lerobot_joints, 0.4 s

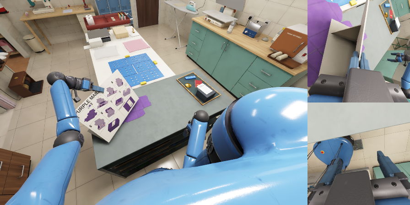R joints 44 -13 120 0 -108 -44, 276 -402 39, 0 0 -100, 0 -100 0, 94. L joints 0 48 65 46 -103 -25, 696 64 278, 6 -70 -71, -66 -57 50, 7. Torso joints 760. Base. Camera 98 -31 817, 54 -25 -80, -42 -91 0
{"right_j1.pos": 43.6, "right_j2.pos": -12.7, "right_j3.pos": 120.3, "right_j4.pos": 0.0, "right_j5.pos": -107.6, "right_j6.pos": -43.6, "right_grip.pos": 100, "left_j1.pos": 0.5, "left_j2.pos": 47.9, "left_j3.pos": 64.8, "left_j4.pos": 46.0, "left_j5.pos": -102.7, "left_j6.pos": -25.2, "left_grip.pos": 8, "t1.pos": 759.9, "forward.pos": 0.0, "left.pos": 0.0, "turn_left.pos": 0.0}

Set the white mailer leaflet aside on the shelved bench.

{"right_j1.pos": 43.8, "right_j2.pos": -12.7, "right_j3.pos": 120.2, "right_j4.pos": 0.0, "right_j5.pos": -107.5, "right_j6.pos": -43.8, "right_grip.pos": 100, "left_j1.pos": 4.4, "left_j2.pos": 49.2, "left_j3.pos": 62.5, "left_j4.pos": 45.4, "left_j5.pos": -101.2, "left_j6.pos": -25.4, "left_grip.pos": 5, "t1.pos": 760.0, "forward.pos": 0.0, "left.pos": 0.0, "turn_left.pos": 0.0}
